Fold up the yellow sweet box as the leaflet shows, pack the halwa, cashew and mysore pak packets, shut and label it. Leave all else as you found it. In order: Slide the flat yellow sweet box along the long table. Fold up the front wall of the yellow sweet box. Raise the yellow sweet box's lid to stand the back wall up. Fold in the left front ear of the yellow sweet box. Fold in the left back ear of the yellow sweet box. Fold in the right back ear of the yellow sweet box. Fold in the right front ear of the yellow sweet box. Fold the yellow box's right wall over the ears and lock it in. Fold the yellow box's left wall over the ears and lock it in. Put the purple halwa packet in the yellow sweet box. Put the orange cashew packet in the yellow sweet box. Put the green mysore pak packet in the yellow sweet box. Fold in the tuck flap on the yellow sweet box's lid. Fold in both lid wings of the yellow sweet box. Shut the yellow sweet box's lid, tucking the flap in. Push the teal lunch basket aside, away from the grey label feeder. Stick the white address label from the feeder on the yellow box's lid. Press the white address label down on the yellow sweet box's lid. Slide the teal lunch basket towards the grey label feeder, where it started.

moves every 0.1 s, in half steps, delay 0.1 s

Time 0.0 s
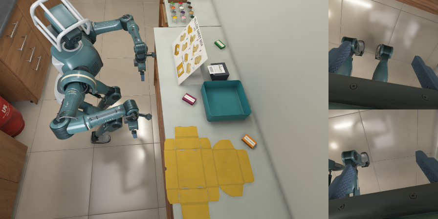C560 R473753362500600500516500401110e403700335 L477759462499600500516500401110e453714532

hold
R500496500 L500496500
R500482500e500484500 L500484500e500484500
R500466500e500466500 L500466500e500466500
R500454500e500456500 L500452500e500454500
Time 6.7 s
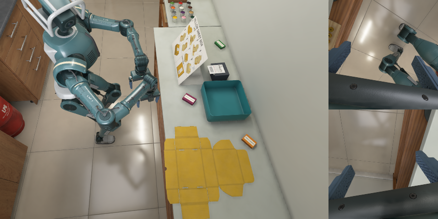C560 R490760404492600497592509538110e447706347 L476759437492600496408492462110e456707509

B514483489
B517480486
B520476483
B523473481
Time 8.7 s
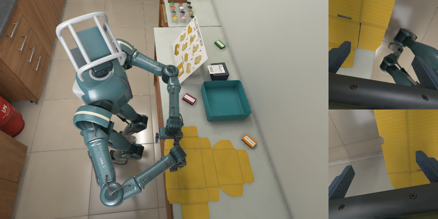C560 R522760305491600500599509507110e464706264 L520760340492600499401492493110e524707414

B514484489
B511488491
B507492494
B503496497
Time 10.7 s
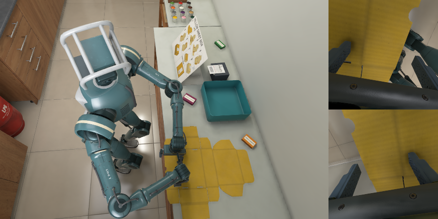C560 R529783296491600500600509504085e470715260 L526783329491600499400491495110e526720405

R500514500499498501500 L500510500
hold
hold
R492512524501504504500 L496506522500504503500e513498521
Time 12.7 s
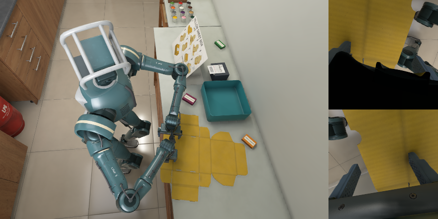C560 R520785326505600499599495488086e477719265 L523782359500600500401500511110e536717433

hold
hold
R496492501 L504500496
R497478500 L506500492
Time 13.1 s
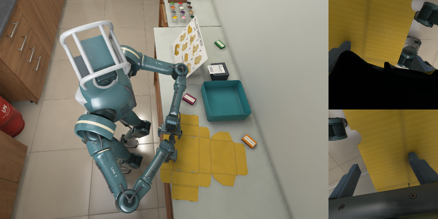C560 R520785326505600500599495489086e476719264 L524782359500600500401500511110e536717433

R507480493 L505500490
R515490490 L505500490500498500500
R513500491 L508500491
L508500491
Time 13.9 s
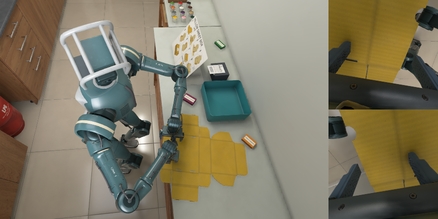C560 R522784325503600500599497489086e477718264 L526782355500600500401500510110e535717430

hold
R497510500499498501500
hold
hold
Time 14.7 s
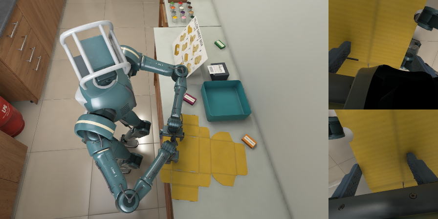C560 R522785325506600500599494490078e476719264 L526779355500600500401500510110e536715430

L501524499
hold
hold
hold
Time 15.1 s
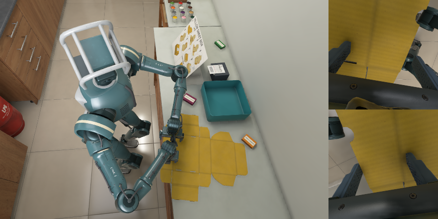C560 R522785325506600500599494490078e476719264 L526783355500600500401500510110e535717429

hold
hold
L503502500
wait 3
R497516500501500513497
R496514501501500523500 L504502499
R497510500502500530500e529496517
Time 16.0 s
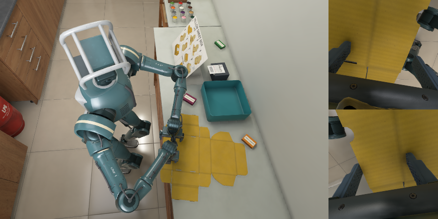C560 R522784325501600500599499490078e478719265 L526783355500600500401500510110e535717429

R497508500503500537500 L506502498
R497506500505500541500 L507502499
R499506501504500544500 L510500499
R499506501506500546497 L511500498
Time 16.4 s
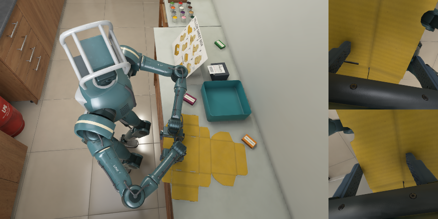C560 R523781324474596503596526490077e484717270 L528783355500600500401500510110e535717429

R500506500506500546500 L514502498
R501508501506500546497 L514502498
R501508501506500546497 L517502498
R501510501504500544497 L519502497
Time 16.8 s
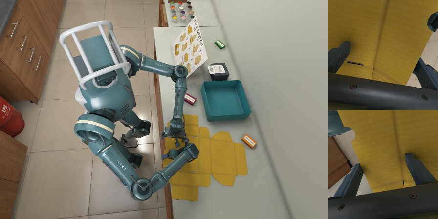C560 R524779324451587505587549491075e492719277 L530783355500600500401500510110e535717429

R501512501505500541497e538514549 L519502497
R499516501502500530497e526506536 L511500498
R494520502502500514497
R491522502501500507497
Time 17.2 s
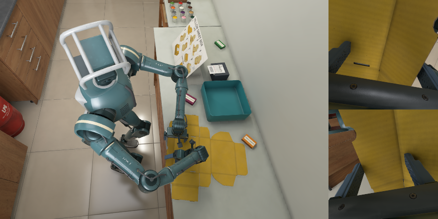C560 R525777324437577506577563492073e498719283 L532783355500600500401500510110e535717429

hold
R491522502501500507509 L503500500500500500460
R489522502 L501498499500500500460
R489520502e497502500 L500494500500500500460
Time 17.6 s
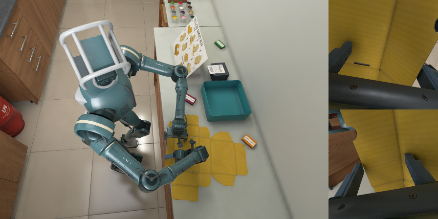C560 R525777324436577506576564492079e498719283 L532783355500600500401500510098e535717429

Re503498503 L504492499500498500460
R491522502 L507492499500498500460
L506500498500500500460
L507508499500500500460
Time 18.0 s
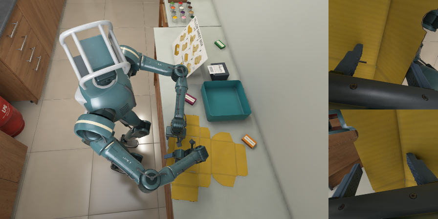C560 R525777324437577506577564491079e498717283 L531781355500600500401500510062e535716429

L507514499500498500460
L508514501500498500460
L508510501500500500460
L508506501500500500466
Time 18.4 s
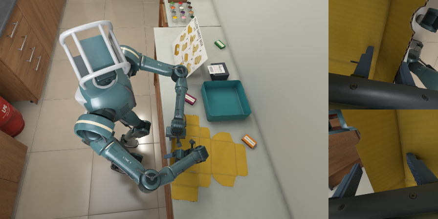C560 R525777324437577506577564491079e498717283 L531782355500600500401500510025e535717430

L506504500
R494516500501498501500
R516490494500498482500 L503504500
R539456484497500460500e481450466 L497504500502500506500
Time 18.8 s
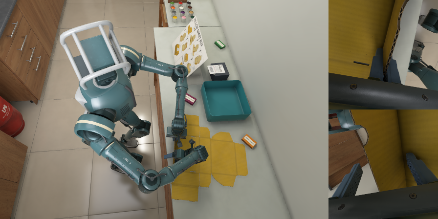C560 R526776324441580506580560492081e497716282 L533782355501600499400501510003e535716430

R545432466496500445500 L497508503503502524500
R527432455496504445500 L498512504506502543500
R516452461506520468500 L498514510507502553500
R515472478519538497500 L495518515508504554500
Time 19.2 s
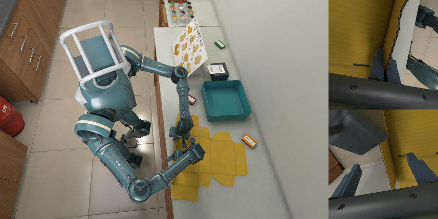C560 R532763316472596508595528486081e486705270 L533782355476597502403476510003e534720428

R518486490529548514500 L493520522508506554500
R519488494533550519500 L491522526507506553500
R519488494533550519500 L491524526505506551500
R522488494531552520500e484512491 L490524525506506549500
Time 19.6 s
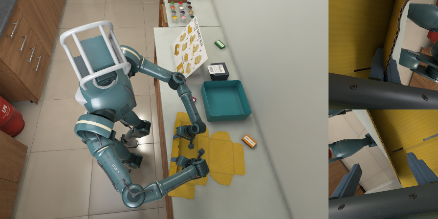C560 R536760315470587539580545462081e483709267 L532782359441581509420441512003e531726421

R523488493531552520500e484514491 L492522518502504530500
R525486492531550520500e485524492 L494520511500502506500
R526486493530548519500 L494518511497502481500
R526486493529548517500 L492516512494502463500e526490571
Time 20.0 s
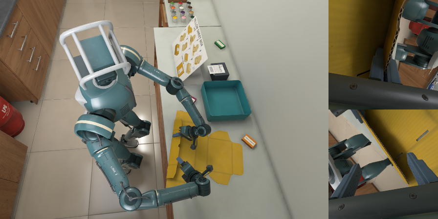C560 R542756312480568570551569448081e480713266 L531783361439578511423438513003e530727419

R526486490529548517500 L491516516490504453500e526480581
R528486489530550519500 L490514519490504450500
R530488489533552519500 L489512521490504450500
R532490488533552519500 L487510522489504451500
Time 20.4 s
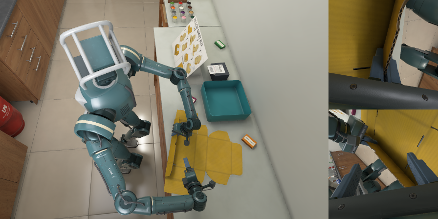C560 R547754310498551586525584451081e474717263 L529782363468594507407467518003e535721433

R546498483530548519500 L486508523489506451500
R565512477529546517500e502538511 L484504527487508452500
R582528472527544516500e524556530 L481504539491510468500
R588540470523540514500e540562545 L477504550495514488500
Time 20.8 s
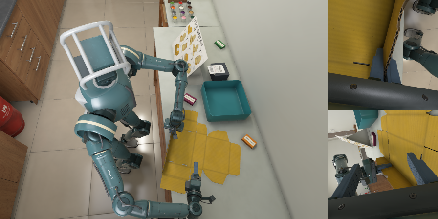C560 R563756304527531591496595469081e474725265 L526782370501600500403500526003e536717443

R562534480515526511500e535542539 L477504555499516499500
R526516493507512505500 L475504557500516503500
L482500540496510504500
L493496519491504505500
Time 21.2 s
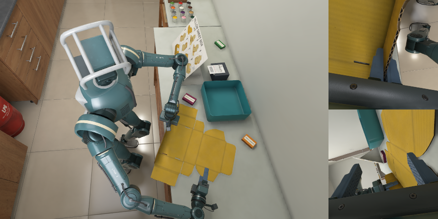C560 R569759303534527590490596475081e478731270 L522782379500600499406501535003e536716454

L500490506485500508500
L500484503483500507500
L500484503480500507500
L501484504480500507500
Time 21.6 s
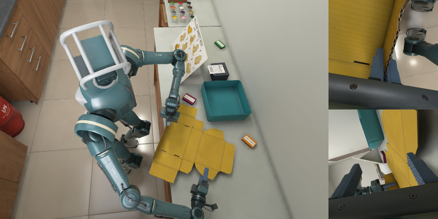C560 R569759303534527590490596475081e478731270 L522779381496599488406500535003e534716462

L501486504483500507500
L501488504484500506500
L501490504487500506500
L500492503488500505500
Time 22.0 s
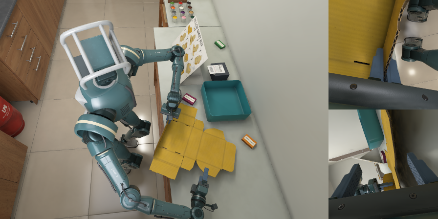C560 R569759303534527590490596474081e478731270 L522775381492597478406500535003e531716469

L501496501
hold
hold
hold
R520514514500500500460e521514521
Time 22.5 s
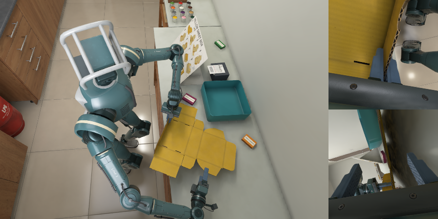C560 R569759303534527590490596474081e478731270 L522775382491597475406500535003e531716471

R537526529501502499460e539524538 Le501496504
R537528545503502500463 L500502500497500503500
R528522550
R521518551 L499502499
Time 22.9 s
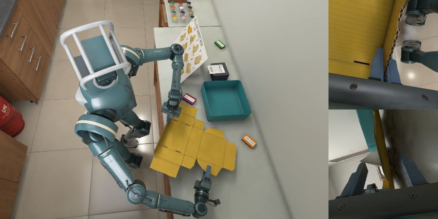C560 R576764311535526590490597476050e485735277 L523775382491597475406500535003e531716471

R518516548
R517512544
R515510538
R509506522
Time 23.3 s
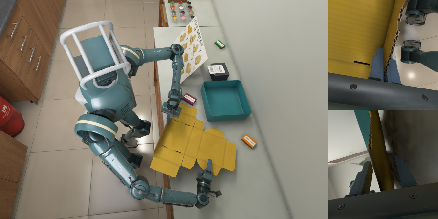C560 R579767320535526590490597476040e487737281 L523775382491597476406500535003e531716470

hold
hold
hold
R500500500500500500460
hold
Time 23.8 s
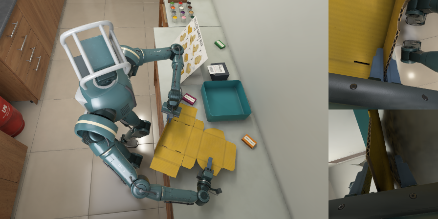C560 R579767321535526590490597476039e488737281 L523775382491597476406500535003e531716470

hold
hold
hold
hold
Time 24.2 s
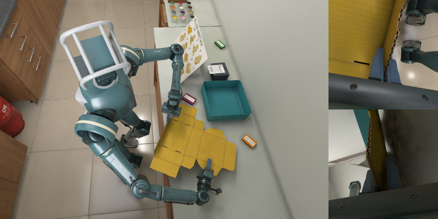C560 R579767321535526590490597476003e488737281 L523775382491597476406500535003e531716470

hold
hold
R503494500498496494500 L498502494499498501500
R505480503495492486500 L494504487
R508472506493488477500 L494506484500496500500
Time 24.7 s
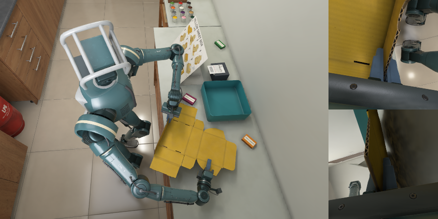C560 R580766321534526590494597475002e489737282 L522775381491597476406500534003e531716469

R508470509495486470500 L497508484504496499500
R506472510497486463500 L501510486507496499500
R504470510494484457500 L504510486507496499500
R499468511493484453500e508492503 L504510486506496498500
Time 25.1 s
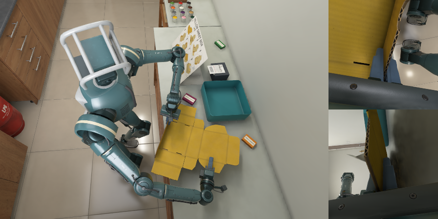C560 R581760323531521593519594472002e492735285 L522776378493598481405500531003e533716463

R492470512493484450500e503496497 L505510485506494498500
R485474510495484449500e495502494 L505510482506494498500
R478476509496484447500 L507510481507494496500
R471480510496484447500 L507510481507494496500
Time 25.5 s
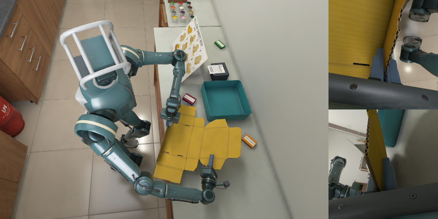C560 R580753324528514595555579473002e491736284 L522779376496599488404499527003e535716456

R467484511495484449500 L508510479504492496500
R463492509496486450500 L511510479504492496500
R459496505497486449500 L511510479506494495500
R456502502497488449500 L510510481507494496500
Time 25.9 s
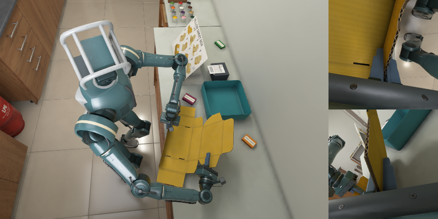C560 R573749325523506597583551478002e486740281 L523781373498600495402499521003e536716448

R453510501497490449500 L508510482507494496500
R453512504497492452500e467522487 L508508485506494498500
R457508506496492456500e468516485 L508508485501494499500
R463506506494494463500e470512484 L508506488
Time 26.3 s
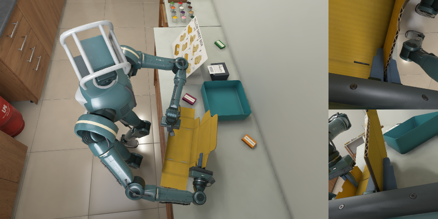C560 R563749325517499599598512483002e480744279 L524782369499600501401499516003e536716443

R466512506493496471500e470516487 L506506492
R474514507495498483500e474514491
R487516503
hold
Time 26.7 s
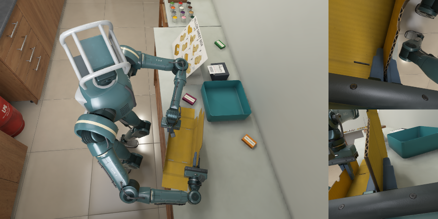C560 R558748326516499599599496484002e475746277 L524782369499600501401499516003e536717442

hold
L507506493499498499517
hold
L504506496499500499500
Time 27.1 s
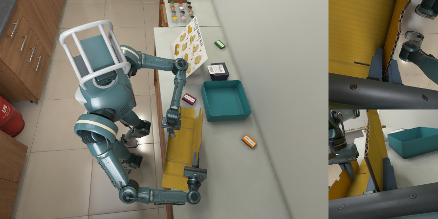C560 R558748326516499599599496484002e475746277 L525783368500600501401499515014e536717442

hold
hold
hold
L500476503
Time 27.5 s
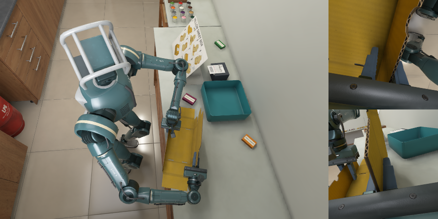C560 R558748326516499599599496484002e475746277 L525783368500600500401500515020e536717442

L494438508
L488412516497500500500e506450524
L487412525493500501500
L490438543479498503500
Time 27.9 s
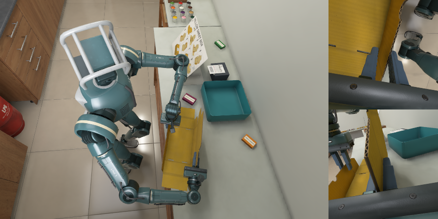C560 R558748326516499599599496484002e475746277 L523767372500600497401501515020e537709447

L493478565460496506500
R488518505496500493500 L492504582449496508500
R471518507495500473500 L493510586444494507500
R458522507493500458500 L492510585444494507500
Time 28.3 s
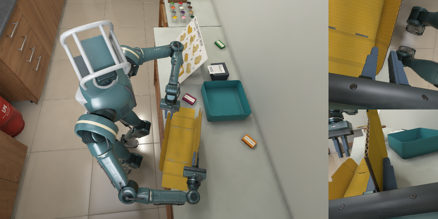C560 R556749326516499599598486484002e472747276 L521765387496593463401501512020e525714483

R454524509491498454500 L492508587443496508500
R450530510491498454500e451518490 L498506574454496506500
R446536508490500453500 L503502540477496501500
R444542509492500451500
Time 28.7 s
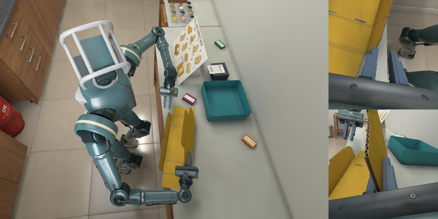C560 R545751328516499599586451486002e461751273 L520766402495577436400500508020e499714508

R449548508491498454500
R460546506492498464500
R481530503495500483500
R504506499501500507500
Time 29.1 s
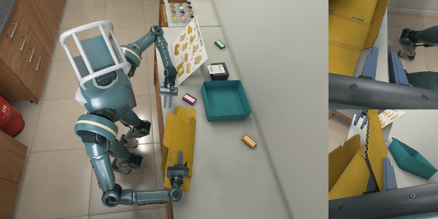C560 R536757329515499599569429489002e453755274 L520766401495577436400500508020e500714508

R529490496505500536500
R544480493507502556500e540476494
R549478492508502563500e546472494
R551484492508502563500e548476500 L500502500
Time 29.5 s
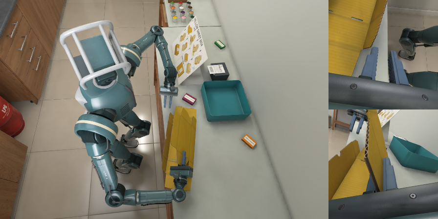C560 R544752328515499599588454487002e461751273 L520766401495577436400500508020e500714508

R554490492508502563500e551478506
R556498491509502564500e555478510
R556504491507500566500
R556512491507500566500
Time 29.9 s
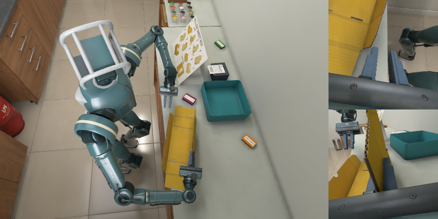C560 R556749327515499599599495485002e473746276 L520766402495577436400500508020e500714508

R556516491507502566500
R543520491507502556500
R522520494504500534500
hold
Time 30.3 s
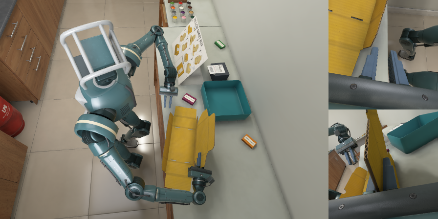C560 R565749325515499599595528486002e483743280 L520766402495577436400500508020e500714508

hold
hold
R497520500 L493528498499498501480
R496522498 L485556495499496501500
R497524500 L481568493500496500500
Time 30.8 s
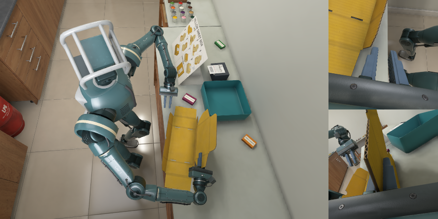C560 R565749325515499599595529486002e483743280 L519770401495577436400500507016e499716507

R496526498 L484562488501496499500
R496528498 L492544467500496500500
R496530498 L503522449
R497530500 L526496463e537510470
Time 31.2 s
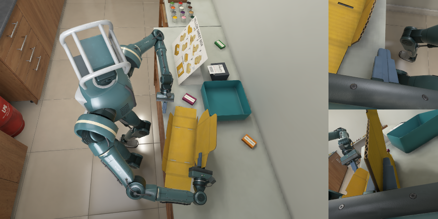C560 R565749325515499599595529486002e483743281 L516781396497576435400500504000e504723503

L548480487500498500500e523486487
L560472492500484500500e516486491
L559472479500472500500
L553472464500468500500
